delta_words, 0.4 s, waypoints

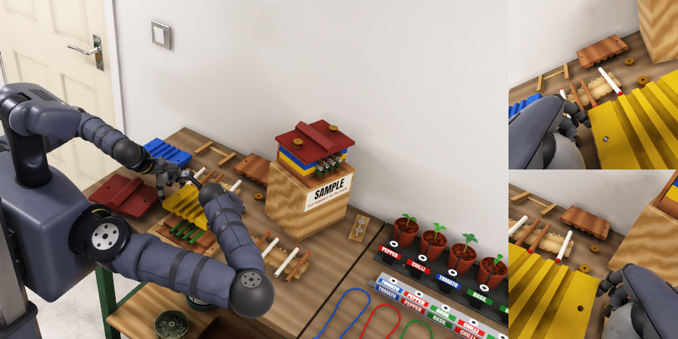R -27 1049 1140, -20 96 18, 62 -2 78, 44, tips 8 7 124, 13 88 125, 7 44 73, -10 41 64, -22 39 58. L -166 1052 1238, 24 96 -13, -53 2 -85, 43, tips 8 -7 124, 14 -87 125, 6 -43 73, -10 -41 65, -21 -39 59. Base. Camera 1153, 4 61 79, 100 -7 0

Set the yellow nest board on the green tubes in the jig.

R left 3 down 29 away 1 tipaway 0 open 2t507499501i502500500m500500499r500500500l500500499 L right 2 down 28 near 1 tipaway 0 open 2t507501500i501500500m500500499r500500500l500500500 B500500500
